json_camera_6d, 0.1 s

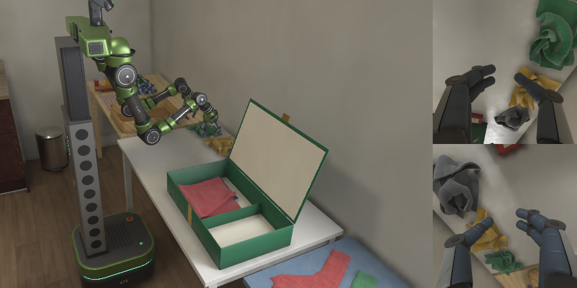R -38 -60 2238, -4 88 47, -98 5 -19, 38, tips 0 -28 145, 12 27 147, -12 27 146. L -169 -179 2450, -5 88 47, 79 -25 56, 32, tips 0 25 145, 12 -24 146, -12 -24 147. Base. Camera 1185, 5 -88 -47
{"right": {"position": [-0.038, -0.060, 2.238], "rotation": [0.191, 0.465, -0.864, -0.981, 0.051, -0.189], "gripper": 0.038, "thumb": [0.000, -0.028, 0.145], "index": [0.012, 0.027, 0.147], "middle": [-0.012, 0.027, 0.146]}, "left": {"position": [-0.169, -0.179, 2.450], "rotation": [-0.615, -0.398, 0.681, 0.787, -0.253, 0.563], "gripper": 0.032, "thumb": [0.000, 0.025, 0.145], "index": [0.012, -0.024, 0.146], "middle": [-0.012, -0.024, 0.147]}, "base": [0.000, 0.000, 0.000]}

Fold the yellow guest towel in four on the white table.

{"right": {"position": [-0.005, -0.050, 2.271], "rotation": [0.217, 0.470, -0.856, -0.976, 0.069, -0.209], "gripper": 0.038, "thumb": [0.000, -0.028, 0.145], "index": [0.012, 0.027, 0.147], "middle": [-0.012, 0.027, 0.146]}, "left": {"position": [-0.129, -0.156, 2.462], "rotation": [-0.580, -0.408, 0.705, 0.813, -0.242, 0.529], "gripper": 0.032, "thumb": [0.000, 0.025, 0.145], "index": [0.012, -0.024, 0.146], "middle": [-0.012, -0.024, 0.147]}, "base": [0.000, 0.000, 0.000]}
